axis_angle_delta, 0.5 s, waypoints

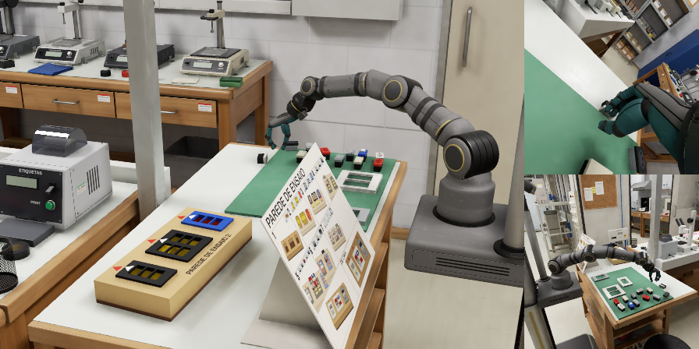R 633 -282 67, 0 3 -100, 100 -4 0, 18, tips 12 24 104, 17 54 105, 3 55 105. Base. Camera 19 1636 793, 30 -87 -38, -95 -33 0

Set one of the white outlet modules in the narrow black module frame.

position: 2.3 -0.9 -0.3; rotation: 0.47 -0.15 -0.87 35.0; gripper: 6.3; thumb: 0.0 -2.3 0.0; index: 0.0 2.3 0.0; middle: 0.0 2.2 0.0
base: 0.0 0.0 0.0
